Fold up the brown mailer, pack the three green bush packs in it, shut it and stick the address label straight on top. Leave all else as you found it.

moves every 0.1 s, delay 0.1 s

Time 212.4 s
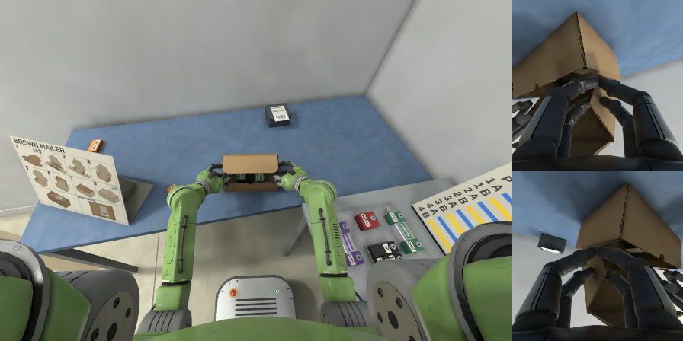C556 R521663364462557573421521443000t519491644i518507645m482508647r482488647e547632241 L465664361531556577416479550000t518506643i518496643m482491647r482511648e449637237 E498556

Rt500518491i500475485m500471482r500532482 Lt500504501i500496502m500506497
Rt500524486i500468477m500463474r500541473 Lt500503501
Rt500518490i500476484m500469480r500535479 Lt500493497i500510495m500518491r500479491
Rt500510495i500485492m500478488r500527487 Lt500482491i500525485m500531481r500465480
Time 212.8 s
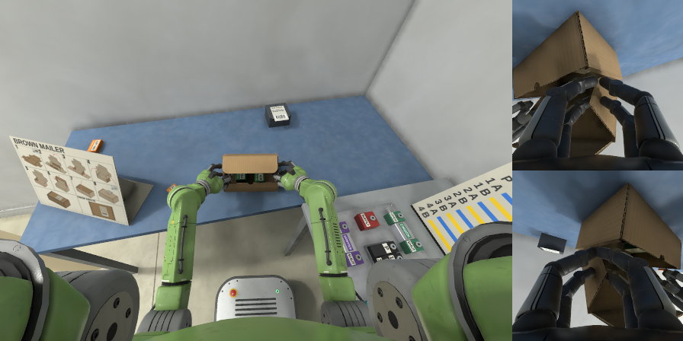C556 R521663364462557573421521443000t519494643i518504643m482506646r482489647e547632241 L465664361531557576416479550002t518510644i518492645m482489648r482511648e448637237 E498556

Rt500503499i500494498m500487494r500517493 Lt500476486i500532477m500540472r500457470
Rt500496501i500504502m500497498r500508497 Lt500483490i500524484m500534478r500462476
Rt500496501r500508498 Lt500490495i500515492m500525486r500470485
Rm500496498 Lt500497498i500506497m500515492r500480491
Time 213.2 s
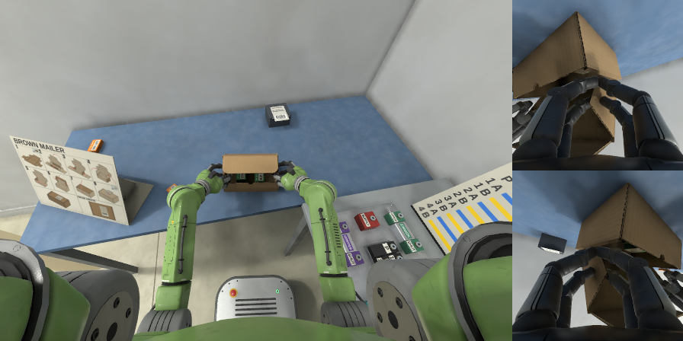C556 R521663364462557573421521443000t519493644i518505644m482507646r482488647e547632241 L465664361531556576416479550000t518506643i518496643m482491647r482511648e449637237 E498556

Rt500507497i500490496m500485493r500519492 Lt500504501i500496502m500505497r500489496
Rt500518491i500476486m500471483r500532482 Lt500505501i500496502r500490496
Rt500524486i500468477m500463474r500540473 Lt500509502i500490503m500500498r500496498
Rt500517491i500477485m500470481r500534480 Lt500517503i500482503m500490499r500509499
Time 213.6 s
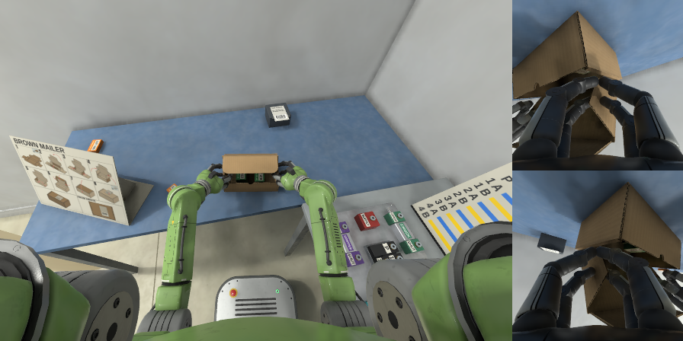C556 R521663364462557573421521442000t519493643i518504644m482507646r482489647e547632241 L465664361531556576416479550000t518509644i518493644m482489647r482511648e448637237 E498556

Rt500509495i500486492m500479488r500525487 Lt500521502i500477502m500483499r500517499
Rt500502499i500496498m500489495r500515494 Lm500482500r500518499
Rt500496501i500504502m500496499r500507498 Lt500508500m500488500r500516499
Lt500501500i500496499m500495500r500511499
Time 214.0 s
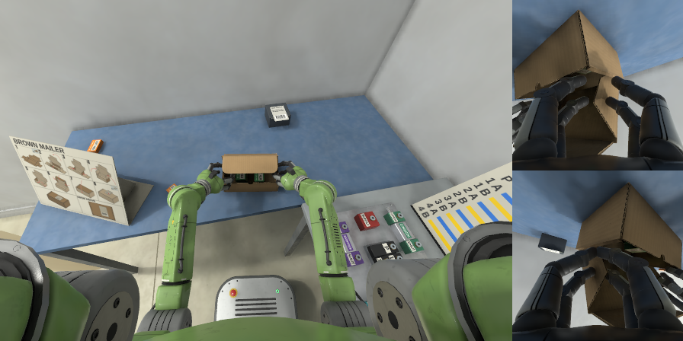C556 R521663364462556573421521443000t519493644i518505644m482507646r482489647e547632241 L466664361532557576417479551044t518531646i518471647m482473647r482527647e448637237 E498556

Rm500496498 Li500500499r500506499
Rt500504499i500494498m500489495r500514495 Lr500499500
Rt500515493i500479488m500475485r500528485 Lt500499500i500501500r500496501
Rt500524486i500467477m500464474r500540473 L499500499499500500500
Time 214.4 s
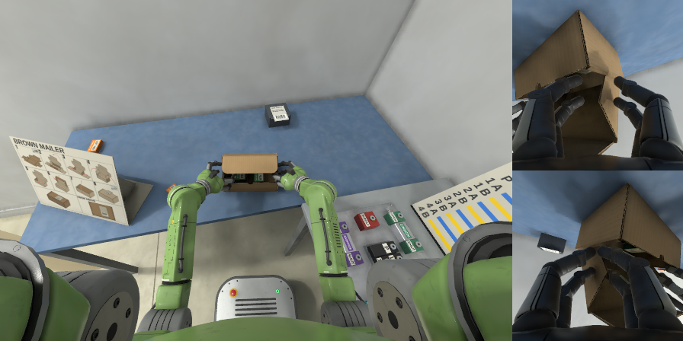C556 R521663364462557573421521442000t519491644i518507645m482508647r482489647e547632241 L466664361532557576417479551045t518531646i518470646m482471647r482534646e448637237 E498556

Rt500520488i500473481m500466477r500537476 L498500493492501502500t500499500
Rt500512493i500482489m500475485r500529484 L496500487486503504500t500499500i500501500r500498500
Rt500505498i500491496m500484492r500520491 L495499484482504505500r500499500
Rt500498500i500501500m500493497r500510496 L493499485481504505500
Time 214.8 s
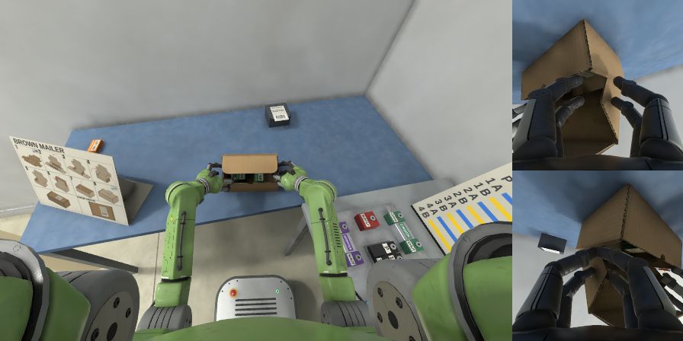C556 R521663364462557573421521443000t519494643i518504643m482507646r482489647e547632241 L465664359532565569418482555044t518530646i518470647m482471647r482530647e448636239 E498556

Rt500496501i500504501m500496498r500507497 L490498488482506506500
Ri500503501 L486497492482508506500
L481494496483510506500
Rt500509496i500487494m500482491r500521490 L477492500484512505500
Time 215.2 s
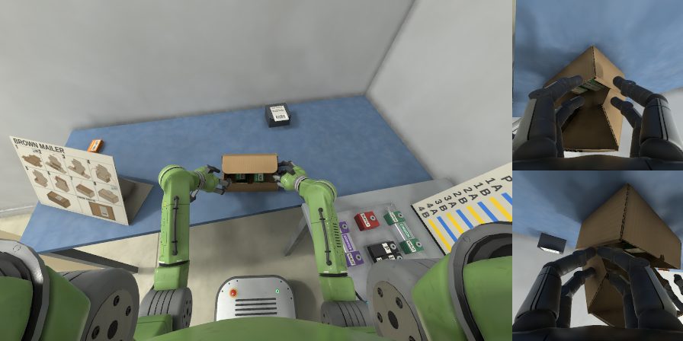C556 R521664364462557573421521442001t519491644i518507644m482508646r482489647e547632241 L461664353531582548424490565043t518529646i518471646m482471647r482529647e448633249 E498556

R499501499500499500500t500520489i500473483m500469480r500534480 L475490504486514503500
Rt500523486i500468477m500463474r500540473 L476487507489515501500
Rt500516492i500478486m500471482r500533481 L481483508494517498500
Rt500508496i500487493m500479489r500525488 L488481509498518495500
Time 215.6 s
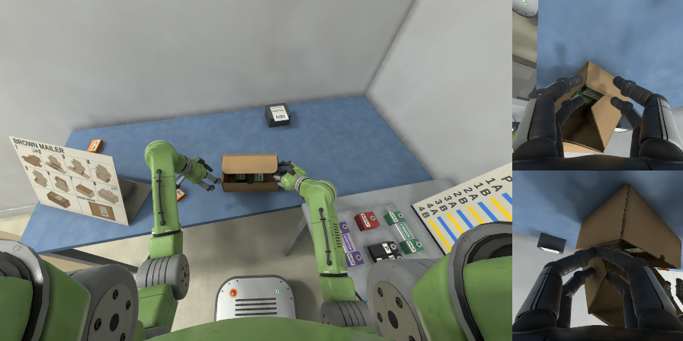C556 R521664364462556573421521442000t519494643i518504643m482507646r482489646e547632241 L451660354535591523440502580043t518529646i518471646m482471647r482529647e443624268 E498556

Rt500501500i500496499m500488495r500515495 L494480510502517492500
Rt500496501i500504502m500496498r500507498 L498480511504515490500
Rt500496501i500504502m500496498 L501481510505514489500
L502481510506515489500
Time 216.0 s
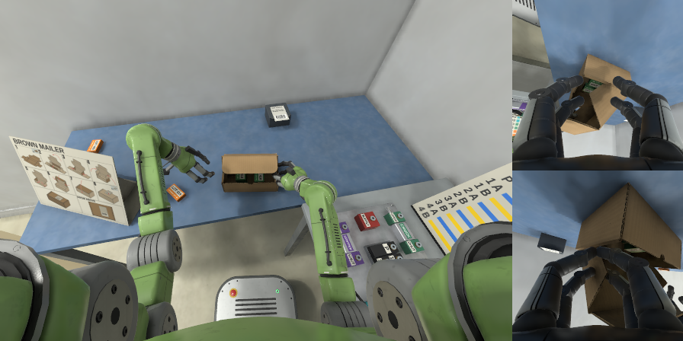C556 R521663364462556573421521442000t519492644i518505644m482507647r482489647e547632241 L449653358548586516459505591043t518529646i518471646m482471647r482529647e439620276 E498556

Rt500504499i500495498m500489495r500514494 L504480511506515489500
Rt500516493i500479488m500475486r500528485 L508480511505515491500
Rt500524486i500467477m500464474r500540473 L520480509504515497500
Rt500520488i500473481m500466477r500537476 L532481506503515504500
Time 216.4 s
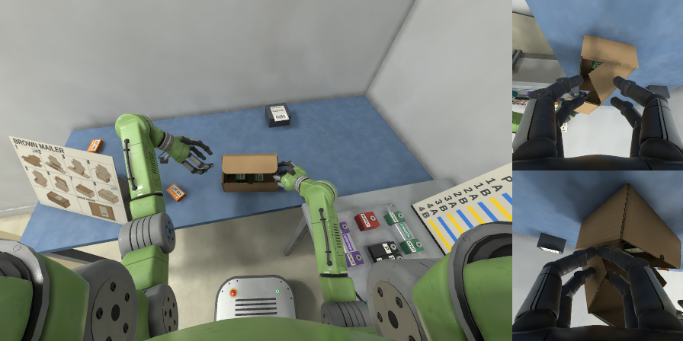C556 R521663364461556573421521442000t519493643i518505644m482507646r482489647e547632241 L452644362563577510481502598043t518529646i518471646m482471647r482529647e435614284 E498556

Rt500512493i500482489m500475485r500529484 L541483503502512511500
Rt500505498i500491496m500483492r500520491 L545486500501509516500
Rt500498501i500501501m500493497r500510497 L546489498501506518500
Rt500496502i500504502m500496498r500507498 L544490497501505518500
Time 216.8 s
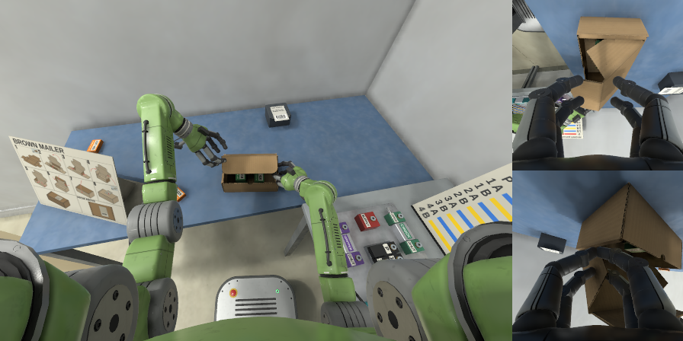C556 R521663364462556573421521443000t519494643i518505643m482507646r482490647e547632240 L467638364554584502499499600043t518529646i518471646m482471647r482529647e442609290 E498556

Rt500496501 L538493496504503518500e528493500
Rt500498500 L531495496508500517500e525499492
Rt500509495i500487493m500482490r500521490e500500502 L524497495512497515500e521510485
R499501499t500520489i500473483m500468480r500534480e500499502 L519499494513495513500e517518483
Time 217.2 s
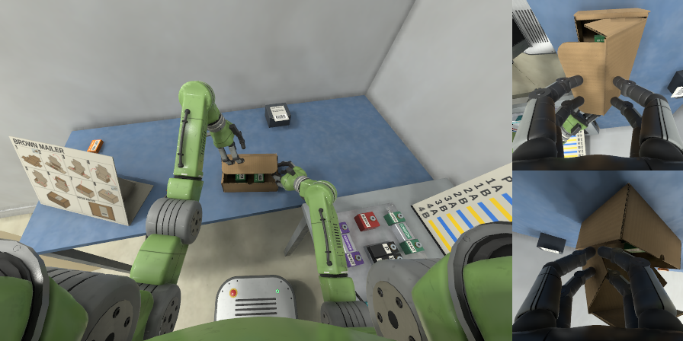C556 R521664363461556573421521442002t519490645i518508645m482508647r482489647e547632240 L482636363530595505504494600043t518529646i518471646m482471647r482529647e454606289 E498556

Rt500523486i500468477m500463473r500539473 L516500493514495512500
Rt500516491i500478486m500470481r500532480 L514501493514495512500
Rt500508496i500487493m500478488r500524488 L513501494514495512500
Rt500501500i500496499m500488495r500514494 L513503494513495512500
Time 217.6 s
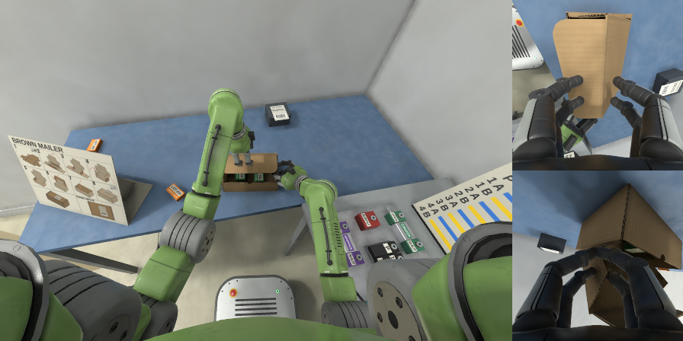C556 R521663364462556573421521442000t519495642i518504643m482508646r482490647e547631241 L489635362511596525500474597043t518529646i518471646m482471647r482529647e460613282 E498556

Rt500495502i500504502m500495498r500506498 L508509495510496508500
Ri500504502m500495498 L502515496507498503500
L499511498504500500500
Rt500509495i500488493m500481490r500520490
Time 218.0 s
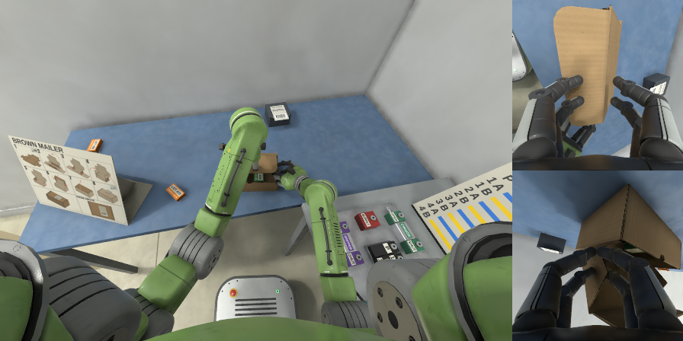C556 R521663364461556573421521442000t519491644i518507645m482508647r482490647e546631241 L492638361499592540498460592043t518529646i518471646m482471647r482529647e463620276 E498556

Rt500520489i500473483m500468480r500533480 L499500499
Rt500524486i500468477m500463473r500540473
Rt500516492i500478487m500470481r500533481
Rt500509496i500487493m500478488r500524488
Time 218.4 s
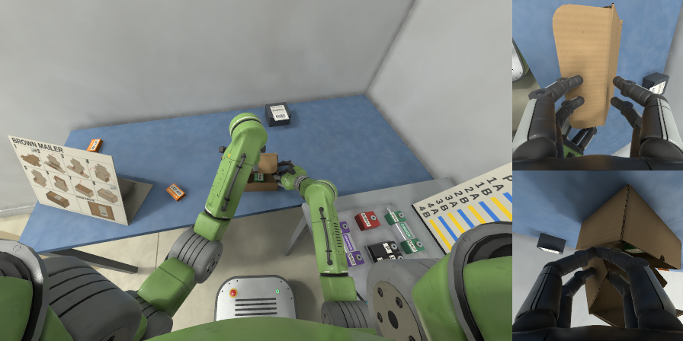C556 R521663364461556573421521442000t519495643i518504643m482507646r482490647e547631241 L492639360499591541498459591043t518529646i518471646m482471646r482529647e463621275 E498556

Rt500501499i500496499m500488494r500514494 L499500499
Rt500496502i500504503m500495498r500506498 L499500500
Rt500496501i500504502
Rm500495498
Rt500504499i500495498m500488495r500513495 L499500499
Rt500516493i500479488m500474485r500527485
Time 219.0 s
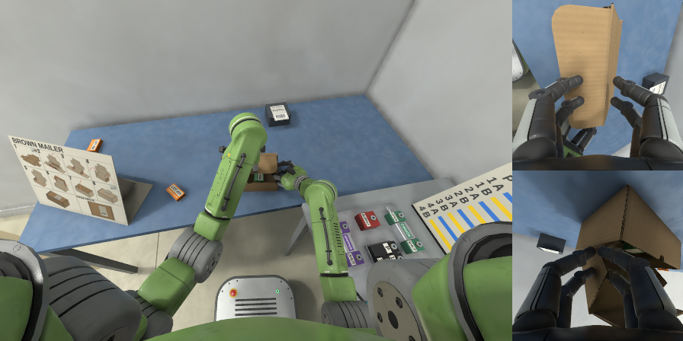C556 R521663364461557573421521442002t519490644i518508645m482508647r482490647e547631241 L492639361499591541498459591043t518529646i518471646m482471646r482529647e463621276 E498556

Rt500524486i500467477m500463474r500539474
Rt500519489i500473482m500466477r500536477
Rt500511494i500482490m500475485r500527485
Rt500507495i500486492m500478487r500524487
Rt500495500i500501499m500493495r500509495
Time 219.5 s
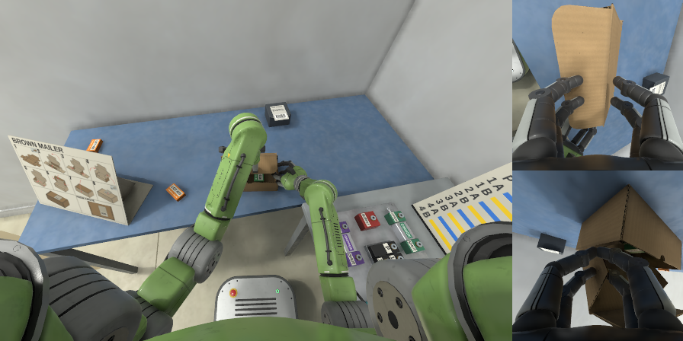C556 R521663364462556573421521442000t519494643i518505643m482508647r482490647e547631241 L492639360499591541498459591043t518529646i518471646m482471646r482529647e463621275 E498556

Rt500481502i500519503m500510499r500492499
Rt500477503i500526504m500517500r500485500
Rt500482503i500522504m500518501r500483501
Rt500493501m500512501r500488501
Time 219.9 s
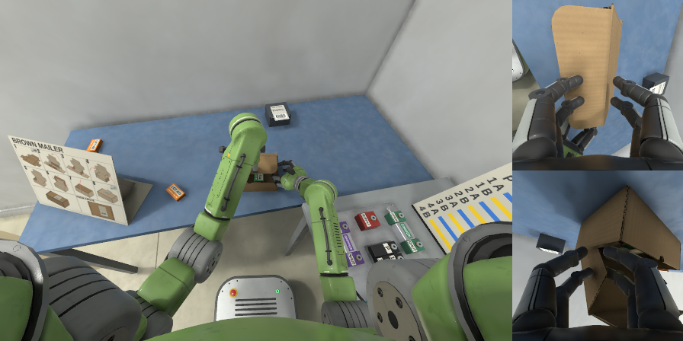C556 R521663364461557573421521442030t519475645i518521646m482518646r482482646e547631241 L492639360499591541498459591043t518529646i518471646m482471646r482529647e463621275 E498556

Ri500503500m500504500r500496500
Rt500502500i500499500
Rr500501500
Ri500498500
Rt500501500
Rt500501500
Ri500499500
hold
Rt500501500i500498499
hold
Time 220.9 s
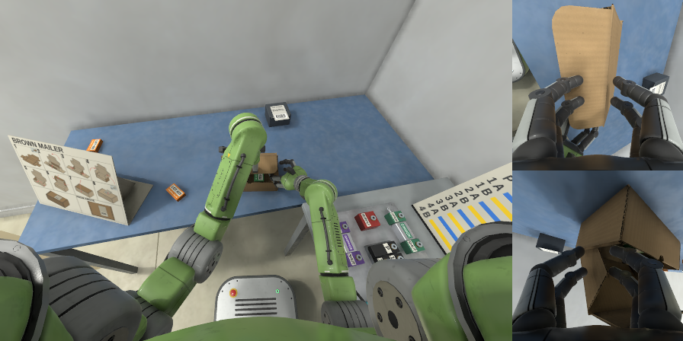C556 R521663364461557573422521442036t519474646i518526647m482525646r482475647e547631241 L492639360499591541498459591043t518529646i518471646m482471646r482529647e463621275 E498556

R499500495496500498500i500499500 Lm500500501
R499500488489499496500
R500500483484499494500
R501500481482498494500
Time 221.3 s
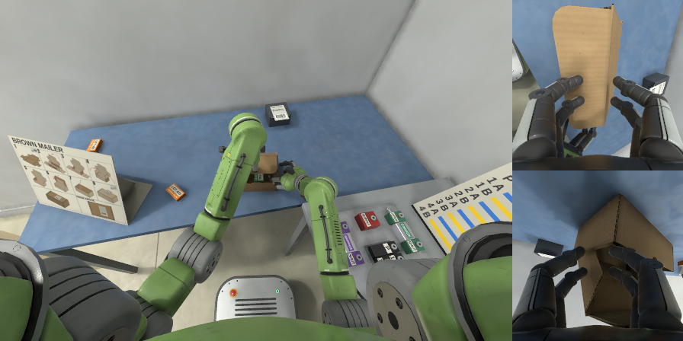C556 R521663361463565566423518439034t519475646i518525647m482525646r482475647e547630242 L492639360499591541498459591043t518529646i518471646m482471647r482529647e463621275 E498556

R504499483482497493500
R508498487482495493500 Lm500499500
R513495493483493493500 L499505499
R519494498484490494500 L499513500
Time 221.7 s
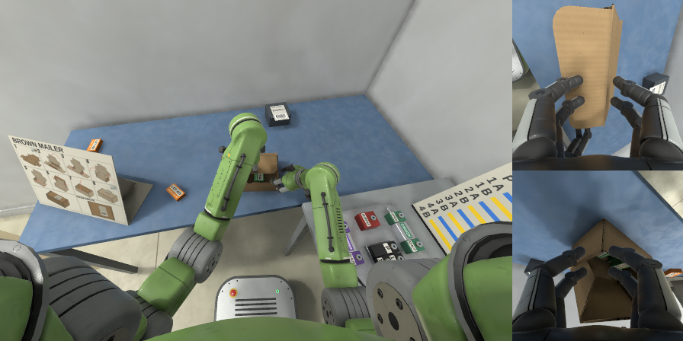C556 R523664354467582546427509432033t519475646i518524647m482525646r482475647e547626248 L492639361499591541498459591043t518529646i518471646m482471647r482529647e463621275 E498556

R524491502485490496500 L499520502498500500500m500498500
R530489505484493499500 L499521505496500500500m500498500
R531489506485498503500 L499520508494500500500
R528490506487505506500 L499520510492500500500
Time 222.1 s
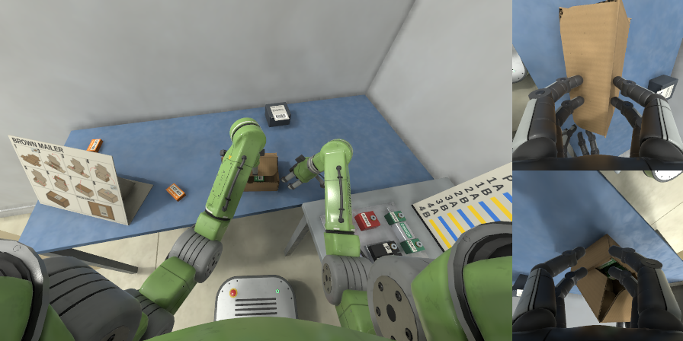C556 R534661355466591524436496424033t519475646i518524647m482525646r482475647e548620262 L492647362499593537498463593043t518529646i518471647m482470647r482529647e462623276 E498556

R523492505489511508500 L499515509492500500500
R518494504491514509500 L499507504
R515495503493515509500 L499505499502500500500i500502500
R513495502494515509500 L499508494508500500500t500499500
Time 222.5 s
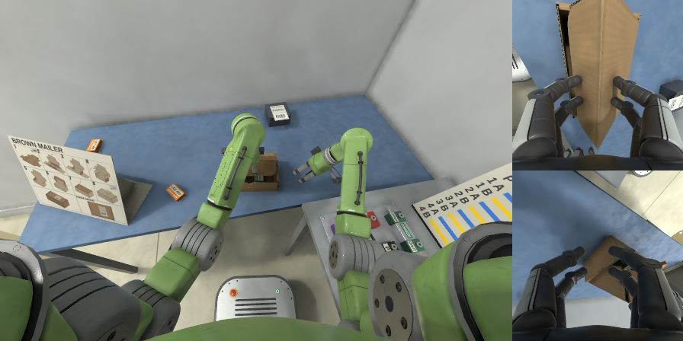C556 R543658356458589516426477437033t519475646i518524647m482525646r482475647e551614271 L491652364499596529498471596044t518530646i518469647m482469647r482530647e463621281 E498556

R513495503494515510500 L499512491512500500500m500502500r500499500
R513496503494515510500 L499513491513500500500
R512496503494515509500 L499514492513500500500i500503500
R512496503494516509500 L499514493513500500500
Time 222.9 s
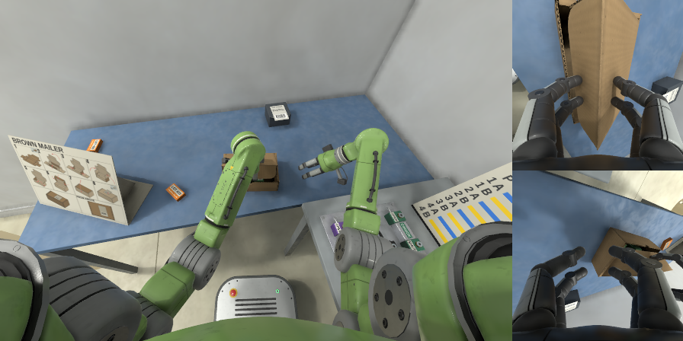C556 R548656358449584518419461456033t519475646i518524647m482525646r482475647e555612274 L492656362499590543498457590044t518530646i518470647m482470647r482530647e461627272 E498556

R512496503494516509500 L499514493513500500500m500503499
R513496503494515509500 L499514494513500500500r500498499
R510496502496512507500 L499511495510500501500
L499506497
